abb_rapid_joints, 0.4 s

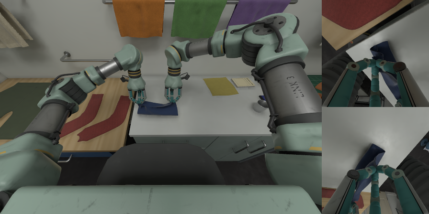R joints 107 11 -124 79 -79 87 27, 505 -64 521, -23 0 -97, -97 -1 23, 0, tips 0 -7 147, 9 6 147, -5 2 146. L joints 77 24 -71 84 142 -139 -66, 499 120 511, -25 -1 -97, 97 1 -25, 0, tips 0 8 145, 6 -2 143, -5 -3 143. Torso joints 343. Base. Head 0 52. Camera 103 0 970, 62 0 -79, 0 -100 0
T_ROB_R: MoveAbsJ [107.5,11.4,-124.1,79.2,-79.0,86.6,27.1], vmax, fine, tool0;
T_ROB_R: g_MoveTo 0.0;
T_ROB_R: Set_thumb [0.0,-7.4,146.5];
T_ROB_R: Set_index [9.2,5.6,147.1];
T_ROB_R: Set_middle [-5.3,1.7,146.1];
T_ROB_L: MoveAbsJ [76.5,23.6,-71.2,84.1,142.0,-138.8,-65.6], vmax, fine, tool0;
T_ROB_L: g_MoveTo 0.0;
T_ROB_L: Set_thumb [0.0,8.5,144.7];
T_ROB_L: Set_index [6.2,-1.5,143.3];
T_ROB_L: Set_middle [-4.7,-3.4,143.1];
Set_torso [343.1];
Set_base [0.0,0.0,0.0];
Set_head [-0.1,51.7];

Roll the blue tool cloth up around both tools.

T_ROB_R: MoveAbsJ [102.3,6.1,-126.2,61.8,-77.3,94.8,13.8], vmax, fine, tool0;
T_ROB_R: g_MoveTo 10.5;
T_ROB_R: Set_thumb [0.0,8.3,137.6];
T_ROB_R: Set_index [-13.7,-7.3,132.0];
T_ROB_R: Set_middle [14.3,-7.8,132.3];
T_ROB_L: MoveAbsJ [76.6,19.1,-72.0,70.0,141.0,-139.3,-75.0], vmax, fine, tool0;
T_ROB_L: Set_thumb [0.0,-3.0,138.3];
T_ROB_L: Set_index [-8.8,5.1,133.5];
T_ROB_L: Set_middle [8.7,5.0,133.6];
Set_base [-0.1,-0.1,0.0];
